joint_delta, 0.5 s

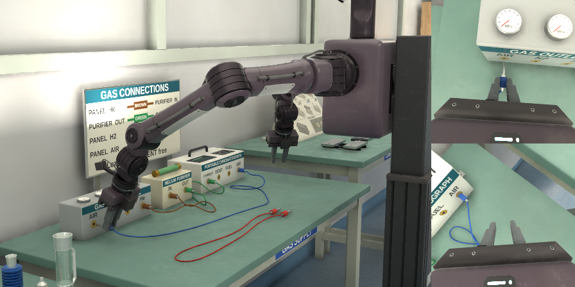R joints 89 58 -109 112 -77 -32 12, 467 -318 838, 29 -31 -91, -72 -69 0, 31. L joints 89 66 -122 70 -33 7 -79, 581 513 788, 42 -1 -91, -1 -100 0, 14. Torso joints 700. Base. Camera -529 1766 1307, 51 -84 -17, -85 -52 0

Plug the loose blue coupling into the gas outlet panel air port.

R500499500498500501499500 L484446509427499531506486 B500500500
